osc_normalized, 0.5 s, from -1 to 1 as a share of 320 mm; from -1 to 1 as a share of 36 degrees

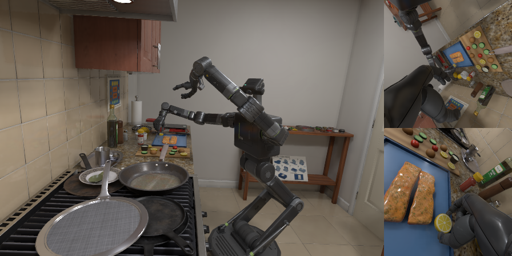R 503 -561 954, 1 1 -100, 67 75 1, 26, tips 15 17 124, 15 72 125, 7 44 65, -10 42 58, -22 41 52. L 548 0 1324, 66 -63 -40, 74 46 49, 66, tips 15 -6 124, 24 -88 125, 6 -87 126, -10 -40 66, -22 -39 60. Base. Camera 959 1204 1417, -37 -90 -22, -93 37 6

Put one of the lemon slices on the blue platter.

[-0.002, -0.005, -0.050, -0.003, 0.008, 0.003, 0.78, -0.002, 0.001, 0.002, 0.002, 0.000, 0.002, 0.000, -0.001, 0.004, 0.000, 0.000, 0.000, 0.000, 0.000, 0.000, -0.001, 0.000, 0.001, 0.000, 0.000, 0.000, -0.39, 0.000, 0.000, 0.000, 0.000, 0.000, 0.000, 0.000, 0.000, 0.000, 0.000, 0.000, 0.000, 0.000, 0.000, 0.000, 0.000, 0.000, 0.000]
